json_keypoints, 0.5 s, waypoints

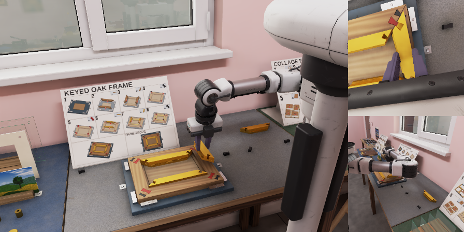R 598 160 87, 20 -1 -98, 0 -100 1, 25. Base. Camera -177 466 613, 87 -23 -44, -28 -96 -5
{"arm": {"points": [573.8, 161.0, 204.3, 598.2, 182.5, 86.6, 598.2, 137.6, 87.0]}, "base": [0.0, 0.0, 0.000]}

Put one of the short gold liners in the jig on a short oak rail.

{"arm": {"points": [552.0, 192.1, 194.4, 576.1, 201.6, 76.8, 576.1, 181.3, 76.9]}, "base": [-0.6, -0.2, 0.000]}
